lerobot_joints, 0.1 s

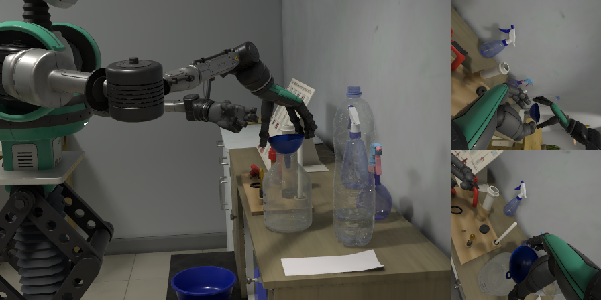R joints 84 39 -80 98 62 -63 31, 562 -67 1073, 7 -3 -100, 87 49 4, 96, tips 15 -12 123, 22 106 124, 4 106 126, -13 106 122, -28 105 102. L joints 10 63 -24 115 137 -15 35, 483 137 1112, 13 -98 17, -93 -6 35, 35, tips 15 -22 124, 24 -72 126, 6 -71 126, -10 -40 66, -21 -39 59. Torso joints 339. Base. Camera 363 -1371 1331, 5 98 -21, 100 -6 -5
{"right_j1.pos": 84.1, "right_j2.pos": 39.4, "right_j3.pos": -79.5, "right_j4.pos": 97.8, "right_j5.pos": 61.6, "right_j6.pos": -63.0, "right_j7.pos": 31.4, "right_grip.pos": 100, "right_thumb_x.pos": 15.4, "right_thumb_y.pos": -11.9, "right_thumb_z.pos": 123.1, "right_index_x.pos": 21.6, "right_index_y.pos": 106.2, "right_index_z.pos": 124.0, "right_middle_x.pos": 4.0, "right_middle_y.pos": 106.4, "right_middle_z.pos": 125.5, "right_ring_x.pos": -12.7, "right_ring_y.pos": 106.2, "right_ring_z.pos": 121.7, "right_little_x.pos": -28.2, "right_little_y.pos": 104.7, "right_little_z.pos": 102.0, "left_j1.pos": 10.0, "left_j2.pos": 62.9, "left_j3.pos": -23.7, "left_j4.pos": 115.4, "left_j5.pos": 136.6, "left_j6.pos": -15.4, "left_j7.pos": 34.8, "left_grip.pos": 36, "left_thumb_x.pos": 14.9, "left_thumb_y.pos": -21.9, "left_thumb_z.pos": 124.4, "left_index_x.pos": 23.7, "left_index_y.pos": -72.3, "left_index_z.pos": 125.7, "left_middle_x.pos": 5.8, "left_middle_y.pos": -71.4, "left_middle_z.pos": 125.7, "left_ring_x.pos": -9.9, "left_ring_y.pos": -40.4, "left_ring_z.pos": 66.0, "left_little_x.pos": -21.4, "left_little_y.pos": -39.0, "left_little_z.pos": 59.1, "t1.pos": 339.2, "forward.pos": 0.0, "left.pos": 0.0, "turn_left.pos": 0.0}

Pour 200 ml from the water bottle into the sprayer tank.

{"right_j1.pos": 84.1, "right_j2.pos": 39.4, "right_j3.pos": -79.5, "right_j4.pos": 97.7, "right_j5.pos": 61.6, "right_j6.pos": -63.0, "right_j7.pos": 31.4, "right_grip.pos": 100, "right_thumb_x.pos": 15.3, "right_thumb_y.pos": -11.5, "right_thumb_z.pos": 123.3, "right_index_x.pos": 21.5, "right_index_y.pos": 106.1, "right_index_z.pos": 124.2, "right_middle_x.pos": 4.0, "right_middle_y.pos": 106.7, "right_middle_z.pos": 125.5, "right_ring_x.pos": -12.6, "right_ring_y.pos": 105.9, "right_ring_z.pos": 121.6, "right_little_x.pos": -28.4, "right_little_y.pos": 105.3, "right_little_z.pos": 101.9, "left_j1.pos": 10.0, "left_j2.pos": 62.8, "left_j3.pos": -23.7, "left_j4.pos": 115.4, "left_j5.pos": 136.6, "left_j6.pos": -15.4, "left_j7.pos": 34.8, "left_grip.pos": 36, "left_thumb_x.pos": 15.0, "left_thumb_y.pos": -22.7, "left_thumb_z.pos": 124.3, "left_index_x.pos": 24.2, "left_index_y.pos": -71.8, "left_index_z.pos": 125.7, "left_middle_x.pos": 5.8, "left_middle_y.pos": -71.0, "left_middle_z.pos": 125.3, "left_ring_x.pos": -9.9, "left_ring_y.pos": -40.4, "left_ring_z.pos": 66.1, "left_little_x.pos": -21.1, "left_little_y.pos": -39.1, "left_little_z.pos": 59.2, "t1.pos": 339.2, "forward.pos": 0.0, "left.pos": 0.0, "turn_left.pos": 0.0}
